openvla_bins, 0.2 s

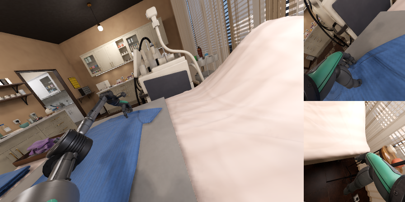R 357 91 -99, 36 88 30, 67 -47 57, 96, tips 15 -12 123, 21 106 124, 4 106 125, -13 107 122, -28 104 102. L -172 96 760, 33 89 31, -22 40 -89, 58, tips 14 -11 125, 21 -83 126, 4 -85 125, -13 -80 122, -27 -82 109. Base. Head 50 0. Camera 1053, -37 -88 -31

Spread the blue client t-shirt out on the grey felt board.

128 128 128 128 128 128 255 128 128 128 128 128 128 128 128 128 128 128 128 128 128 128 128 128 128 128 128 128 150 128 131 128 128 127 128 128 128 128 128 126 128 128 126 128 128 128 128 128 128
